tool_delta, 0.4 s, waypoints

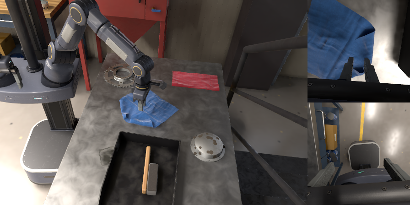R -548 659 738, 0 100 0, -100 0 -5, 110. L -16 812 796, 0 100 1, -29 1 -96, 23. Camera 903, 3 70 71, 100 -4 0

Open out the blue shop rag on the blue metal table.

R500500500 L542511562499500489500
